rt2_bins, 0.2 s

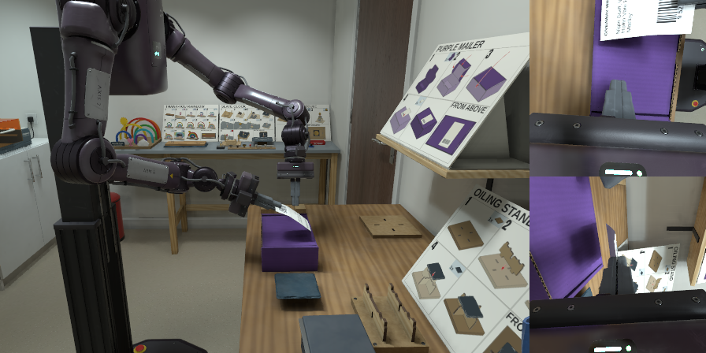R 442 -70 163, 93 -1 -38, 38 0 93, 0. L 506 32 136, -1 -38 -93, -100 2 0, 0. Base. Camera 381 -997 524, 3 96 -28, 100 -3 0

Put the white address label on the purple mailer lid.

0 130 146 123 128 128 128 254 128 129 128 127 128 128 255 128 128 128
